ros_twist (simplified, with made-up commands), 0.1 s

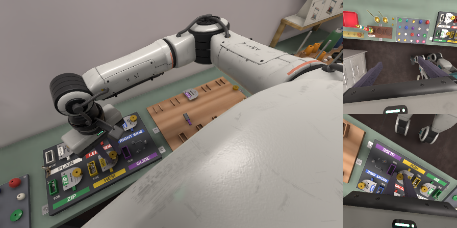R 404 -60 35, 0 0 -100, -14 99 0, 23. L 357 421 304, 0 0 -100, 0 -100 0, 128. Base. Head -42 52. Camera 125 -50 509, 46 -41 -79, -67 -74 0

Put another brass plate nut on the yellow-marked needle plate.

right_twist: {linear: {x: 0.000, y: 0.000, z: 0.000}, angular: {x: 0.00, y: 0.00, z: -2.26}}
right_gripper: {position: 0.019}
left_twist: {linear: {x: 0.000, y: 0.000, z: 0.000}, angular: {x: 0.00, y: 0.00, z: 0.00}}
left_gripper: {position: 0.128}
cmd_vel: {linear: {x: 0.000, y: 0.000}, angular: {z: 0.00}}
head: {pan: 0.00, tilt: 0.00}
